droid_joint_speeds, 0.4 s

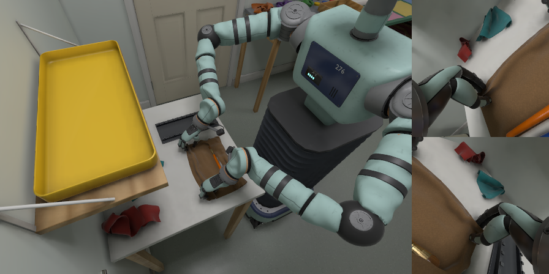R joints 75 45 -88 101 54 -76 112, 530 -105 13, 0 0 -100, 100 1 0, 20, tips 12 22 105, 18 55 105, 4 55 105. L joints 65 42 -75 100 53 -83 106, 534 99 13, 0 0 -100, -100 0 0, 19, tips 13 -22 105, 17 -54 106, 3 -54 105. Torso joints 228. Base. Camera 676 337 709, -26 -53 -80, -91 40 3

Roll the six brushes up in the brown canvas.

[-0.01, 0.01, 0.00, 0.04, -0.01, -0.03, 0.03, 0.92, 0.000, 0.014, 0.000, 0.000, -0.014, 0.000, 0.000, -0.012, 0.000, -0.01, 0.01, 0.00, 0.04, 0.00, -0.03, 0.03, 0.95, 0.000, -0.015, 0.000, 0.000, 0.017, 0.000, 0.000, 0.015, 0.000, 0.000, 0.000, 0.000, 0.000]
